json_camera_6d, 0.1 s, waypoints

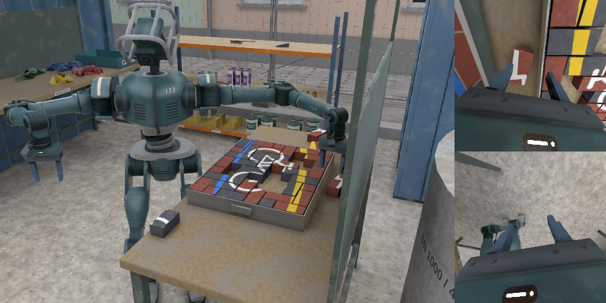R -615 90 1360, 0 91 42, -99 5 -9, 68. L 409 60 1543, 0 91 41, -80 -24 55, 68. Base. Camera 811, 0 -91 -41
{"right": {"position": [-0.615, 0.090, 1.360], "rotation": [0.103, 0.414, -0.904, -0.995, 0.045, -0.093], "gripper": 0.068}, "left": {"position": [0.409, 0.060, 1.543], "rotation": [-0.597, 0.328, -0.732, -0.802, -0.240, 0.547], "gripper": 0.068}, "base": [0.000, 0.000, 0.000]}

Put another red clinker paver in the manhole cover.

{"right": {"position": [-0.614, 0.090, 1.360], "rotation": [0.103, 0.409, -0.907, -0.995, 0.037, -0.096], "gripper": 0.068}, "left": {"position": [0.432, 0.064, 1.554], "rotation": [-0.555, 0.344, -0.757, -0.832, -0.221, 0.509], "gripper": 0.068}, "base": [0.000, 0.000, 0.000]}
